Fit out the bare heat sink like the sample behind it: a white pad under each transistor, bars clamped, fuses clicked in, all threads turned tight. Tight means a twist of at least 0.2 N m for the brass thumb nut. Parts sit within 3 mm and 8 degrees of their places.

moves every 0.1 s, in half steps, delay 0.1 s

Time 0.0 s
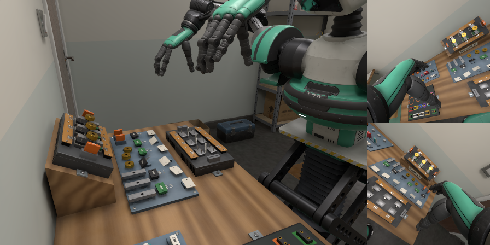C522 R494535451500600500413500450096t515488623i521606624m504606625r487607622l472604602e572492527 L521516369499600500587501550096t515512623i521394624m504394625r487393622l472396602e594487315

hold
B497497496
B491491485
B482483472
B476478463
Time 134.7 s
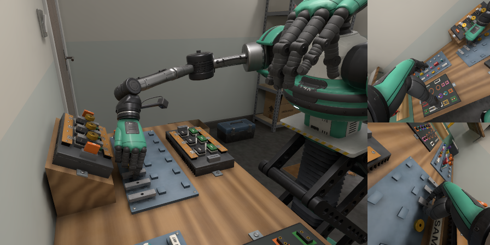C522 R467590384484598493538500407004t515532624i516559625m506544567r490540559l479540553e516535472 L545516337499600500592501538096t515512623i521394624m504394625r487393622l472396602e632509307

R519432521
R536422541t501512497m500501497
R552442572r499501499l500501499
R565476597e512482625
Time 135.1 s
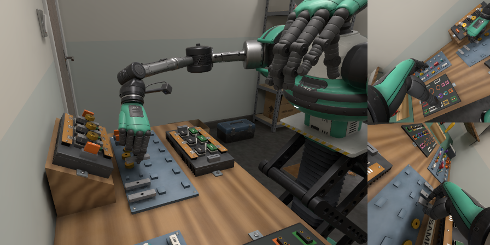C522 R471578388483598493537500407005t515532624i516559625m507544564r491541557l478541552e515529481 L545516337499600500592501538096t515512623i521394624m504394625r487393622l472396602e632509307

R570498609501498498500e525490628
R572502610r500502499e537494623
R572502610e548498619
R572500607e558498611
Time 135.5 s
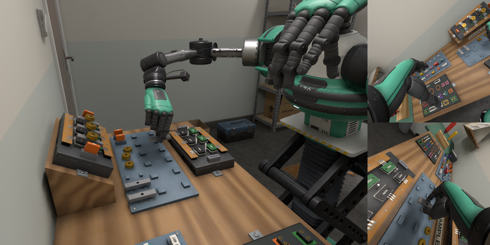C522 R486575412483598493538500408005t515532624i516559625m507545563r490543556l478542551e522526514 L545516338499600500592501538096t515512623i521394624m504394625r487393622l472396602e632509308

R568500602e564500601
R563500595e567498588
R552504581
R539504562
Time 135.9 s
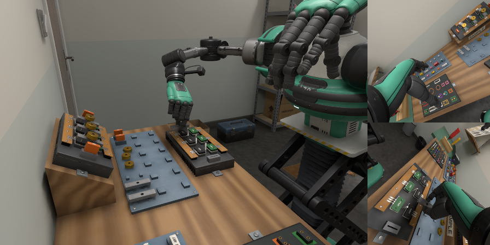C522 R498575430483598493538500407005t515532624i516559625m507545563r490543556l478542551e533526529 L545516338499600500592501538096t515512623i521394624m504394625r487393622l472396602e632509307

R523512535
R508518515
R500514503
hold
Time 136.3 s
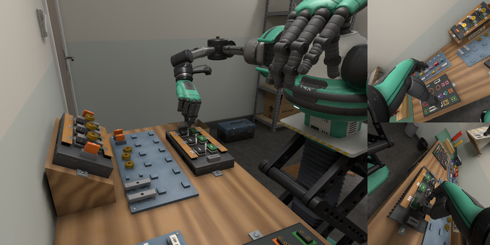C522 R504577439483598493538500408005t515532624i516559625m507545563r490543556l478542551e540526537 L545516338499600500592501538096t515512623i521394624m504394625r487393622l472396602e632509307

hold
hold
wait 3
R501502498
R500504497500502500500
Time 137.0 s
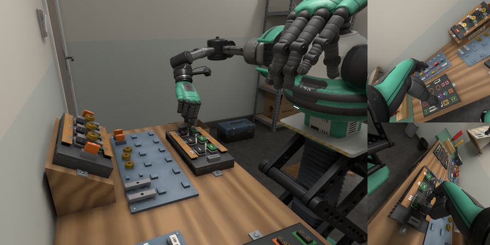C522 R503578439483598493538500408005t515532624i516559625m507545563r490543556l478542551e540527537 L545516338499600500592501538096t515512623i521394624m504394625r487393622l472396602e632509307

R500506497
R498506499
R500508500
R500510500
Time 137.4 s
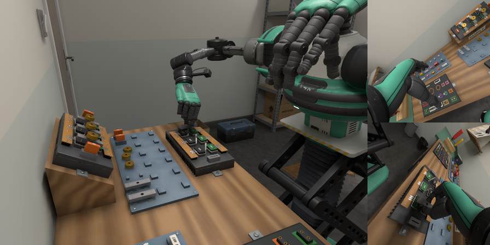C522 R503579439483598494537500407005t515532624i516559625m507545563r490543556l478542551e540527536 L545516338499600500592501538096t515512623i521394624m504394625r487393622l472396602e632509307

R500512500
R500514500t502512496i501489497
R500512500
R500508500t501509497i501492497
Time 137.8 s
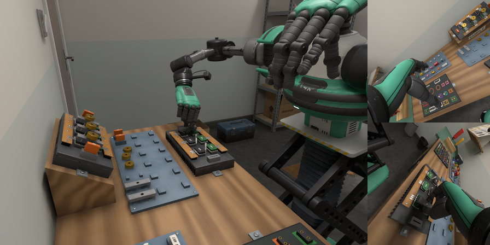C522 R503582438483598494538500407005t515533624i516560626m507545563r490543556l478542551e540527536 L545516338499600500592501538096t515512623i521394624m504394625r487393622l472396602e632509307

Rt500502500i501497499
Rt499499500i500500499
Rt499498500i500501500
Rt500498500i500501500
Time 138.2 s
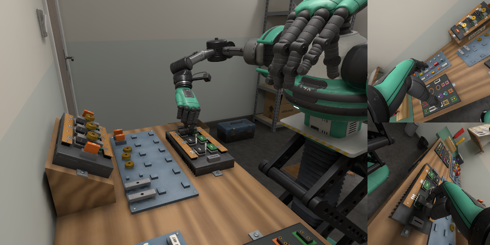C522 R503583438483598494538500407006t516532625i516561626m507545563r490543556l478542551e539528536 L545516338499600500592501538096t515512623i521394624m504394625r487393622l472396602e632509307

Rt500498500i500502500
Rt500495500i500506500m500500502r500499501l500499501
Rr500499502
Rt500497500m500499507r500498506l501498505
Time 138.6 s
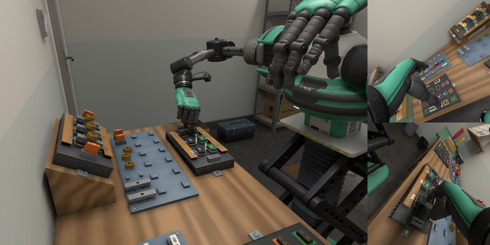C522 R503583438483598494538500407011t515529624i516564626m507545563r490543556l478542551e539528536 L545516338499600500592501538096t515512623i521394624m504394625r487393622l472396602e632509307

Rm500500506r500499504l501499503
Rr500499506l501499506
Rm500501503r500499505
Ri499500500l500499504
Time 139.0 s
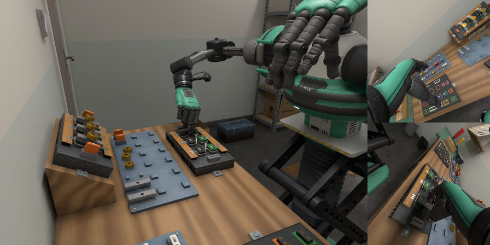C522 R503583438483598494538500407016t515526624i516568626m507545570r490541561l479540556e539528536 L545516338499600500592501538096t515512623i521394624m504394625r487393622l472396602e632509307

Rm500500502
Rm500500502r500500501
R502496501
R501482498m500499501
R498466493m500499501
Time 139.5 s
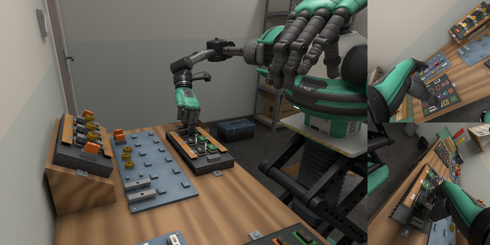C522 R503583439483598494538500407016t515526624i515568626m507545573r490540566l478539559e540528536 L545516338499600500592501538096t515512623i521394624m504394625r487393622l472396602e632509307

R483462465
R467468430m499500501
R455482404e429494419
R450494392m500500501e429494404
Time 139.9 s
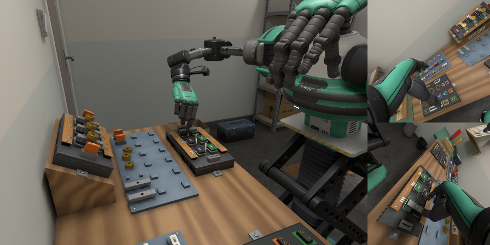C522 R500576431484598494538500407015t515526624i515568626m506544574r490540566l478539559e534527530 L545516338499600500592501538096t515512623i521394624m504394625r487393622l472396602e632509308

R448500391e437498397
R448500391e445502391
R448500391499500502500e455502389
R448500388e465502384
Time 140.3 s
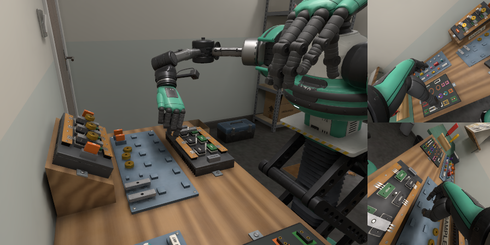C522 R489575409484599494538500407015t515526624i515568626m507544574r490540566l478539559e520526509 L545516338499600500592501538096t515512623i521394624m504394625r487393622l472396602e632509308

R447500390e475502377
R448502391e486504373
R452510402
R459522418
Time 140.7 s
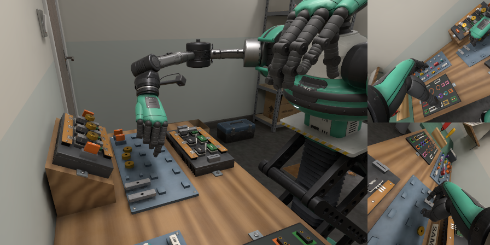C522 R479575385485599494538500407015t515526624i515568626m507544574r490540566l478539559e515527483 L545516337499600500592501538096t515512623i521394624m504394625r487393622l472396602e632509308

R469536447
R479548475
R490544494
R496528499
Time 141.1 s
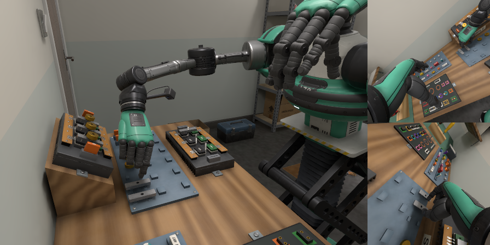C522 R473582373485599494538500407015t515526624i515568626m507544574r490540566l478539559e517531465 L545516337499600500592501538096t515512623i521394624m504394625r487393622l472396602e632509307

R497512500
hold
hold
hold
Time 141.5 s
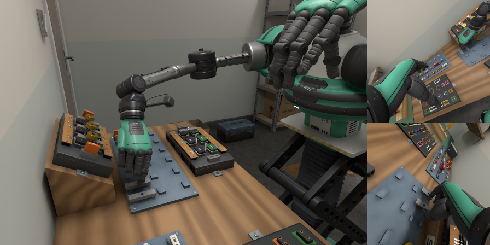C522 R472586373484599494538500407015t515526624i515568626m507544574r490540566l478539559e517533464 L545516338499600500592501538096t515512623i521394624m504394625r487393622l472396602e632509308

hold
R499506502
R499512502
R499518502
R498516499
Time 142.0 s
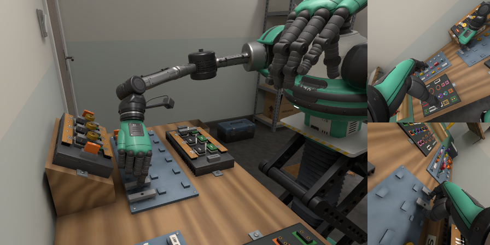C522 R472588373484598494538500407015t515526624i515568626m507544574r490540566l478539559e517534464 L545516338499600500592501538096t515512623i521394624m504394625r487393622l472396602e632509308

R498512499
R498508499t500503500i500496500
Rt500505500i501494500
Rt500505500i501493500
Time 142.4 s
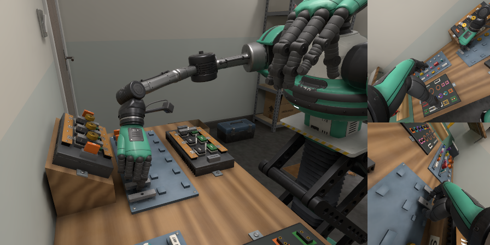C522 R472590373484598494538500407014t515526624i515567626m507544574r490540566l478539559e518535463 L545516337499600500592501538096t515512623i521394624m504394625r487393622l472396602e632509308

Rt500505500i501493500
Rt500504500
Rt500501500i500498500
Rt500505498i500494498m500500499
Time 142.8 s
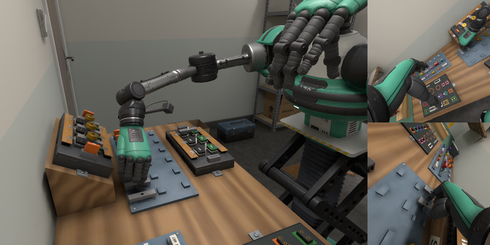C522 R472591373484598493538500407006t515531625i516560626m507544574r490540566l478539559e518535463 L545516337499600500592501538096t515512623i521394624m504394625r487393622l472396602e632509308

Rt501509497i502490496m500500497r500500497l501501498
Rt501512496i502488495
Ri502489496m500500497r500500497l501501497
Rt501512497m500500497r500500497
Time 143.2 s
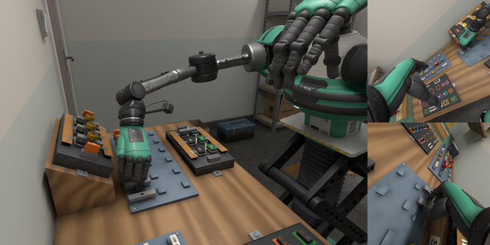C522 R472591373484598494538500407005t515531624i516559625m507544572r490540564l479540558e518535463 L545516337499600500592501538096t515512623i521394624m504394625r487393622l472396602e632509307

Rm500500497l500500498
Rm500500497r500500497l500500498
R500496500
R504480501m500500497r500501497l500501498
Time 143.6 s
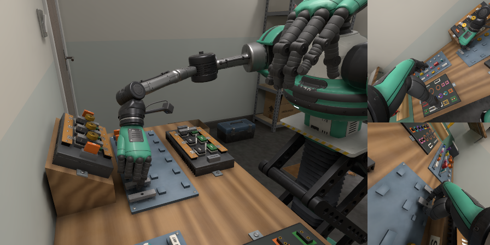C522 R472591373484598494538500407005t515532624i516559625m507544569r490540561l479540555e518535463 L545516337499600500592501538096t515512623i521394624m504394625r487393622l472396602e632509308

R509458505e493474518
R520434517m500500497r500501497l500501498e488462542
R533422536e486458569
R554444564m500500497r499501498l500501498e489470603
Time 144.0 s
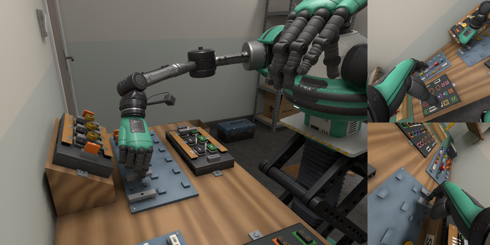C522 R473583374484598494538500407005t515532624i516559625m507544566r490541558l478541553e516531468 L545516337499600500592501538096t515512623i521394624m504394625r487393622l472396602e632509308

R569474589e496484625
R575496603e510492634
R577500604e520496625
R577500601e531496618
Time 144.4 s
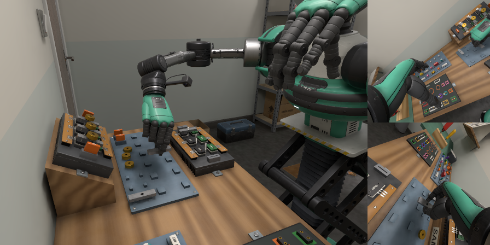C522 R486575390483598493537500407005t515532624i516559625m507544563r490542556l478542551e516526492 L545516338499600500592501538096t515512623i521394624m504394625r487393622l472396602e632509307

R577502601e539498609
R573500596e545498601
R566500587e549498588
R554502572
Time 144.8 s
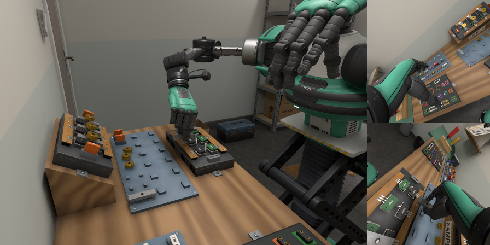C522 R501575411482598493537500407005t515532624i516559625m507544563r490542556l478542551e524525516 L545516337499600500592501538096t515512623i521394624m504394625r487393622l472396602e632509307

R542506556
R524514531
R508516512
R500512503
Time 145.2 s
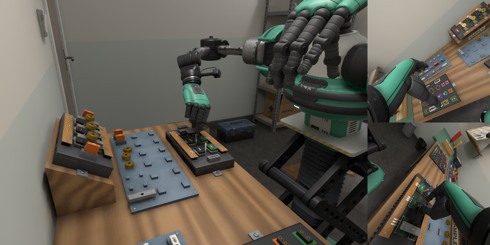C522 R510577423483598493537500407005t515532624i516559625m507544563r490542556l478542551e531526528 L545516338499600500592501538096t515512623i521394624m504394625r487393622l472396602e632509307

hold
R500500500
hold
hold
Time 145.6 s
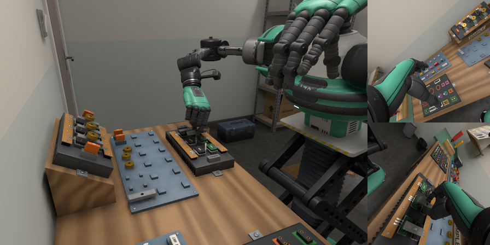C522 R510578423483598493538500407005t515532624i516559625m507544563r490542556l478542551e532526528 L545516338499600500592501538096t515512623i521394624m504394625r487393622l472396602e632509307

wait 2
R498502499
R498504499500502500500
R498506499
R500506497
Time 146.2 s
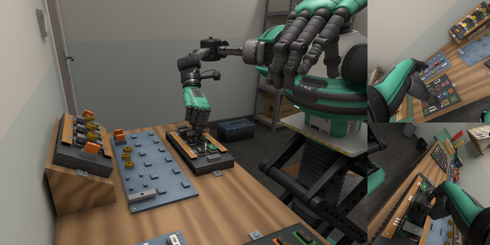C522 R509579423483598494537500407005t515532624i516559625m507544563r490542556l478542551e531526528 L545516338499600500592501538096t515512623i521394624m504394625r487393622l472396602e632509307

R501508498
R502512501
R502514501
R500514500
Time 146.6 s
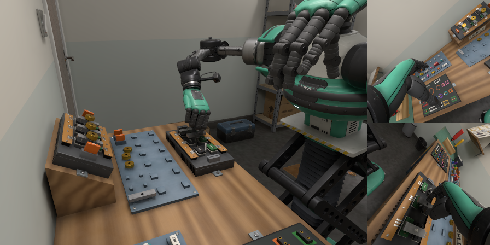C522 R509581423483598494537500407005t515532624i516559625m507544563r490542556l478542551e531527527 L545516337499600500592501538096t515512623i521394624m504394625r487393622l472396602e632509308

R500510500
R500508500t502509498i501492498m500501500r500501500
Rt500503499i500497499m500501500
Rt500499500i500501500m500499500r500499500
